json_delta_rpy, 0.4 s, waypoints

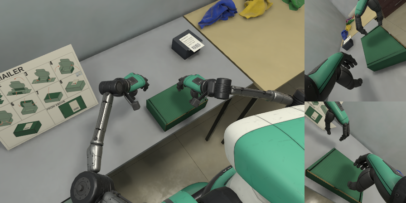R 471 -125 937, 13 3 -99, 98 12 14, 56, tips 15 12 124, 21 82 125, 4 82 125, -13 82 121, -27 85 109. L 581 41 926, 14 -11 -98, -27 95 -15, 47, tips 15 -16 124, 21 -77 125, 4 -77 125, -12 -78 122, -28 -80 109. Base. Camera 75 293 1777, 44 -28 -85, -50 -86 2

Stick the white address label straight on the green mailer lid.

{"right": {"position": {"x": 62.7, "y": -101.0, "z": 23.1}, "rotation": {"roll": 3.3, "pitch": -25.8, "yaw": 8.9}, "thumb": {"thumb_x": 0.0, "thumb_y": -0.1, "thumb_z": 0.0}, "index": {"index_x": 0.0, "index_y": -0.1, "index_z": 0.0}, "middle": {"middle_x": 0.0, "middle_y": -0.2, "middle_z": 0.0}}, "left": {"position": {"x": 0.1, "y": -0.5, "z": -1.2}, "rotation": {"roll": 0.1, "pitch": 0.2, "yaw": -0.1}, "grip": 0.48, "thumb": {"thumb_x": -0.2, "thumb_y": 0.0, "thumb_z": 0.0}, "index": {"index_x": 0.6, "index_y": -0.8, "index_z": 0.0}, "middle": {"middle_x": 0.0, "middle_y": 0.3, "middle_z": -0.5}, "ring": {"ring_x": 0.0, "ring_y": 0.3, "ring_z": -0.2}, "little": {"little_x": -0.2, "little_y": -0.9, "little_z": 0.0}}, "base": {"forward": 0.1, "left": -0.1, "turn_left": 0.0}}
